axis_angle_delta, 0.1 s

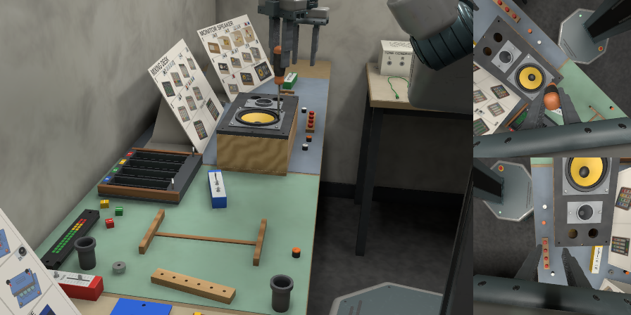R 464 -250 1031, 0 0 -100, 100 0 0, 46. L 463 35 1098, -1 0 -100, -88 48 1, 29. Base. Camera 97 1354 1451, 31 -85 -42, -94 -35 1

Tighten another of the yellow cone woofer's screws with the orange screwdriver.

right position: 0.0 0.0 0.0
left position: -0.1 0.0 0.1; rotation: 0.01 -0.01 1.00 32.3; gripper: 0.0
base: 0.0 0.0 0.0
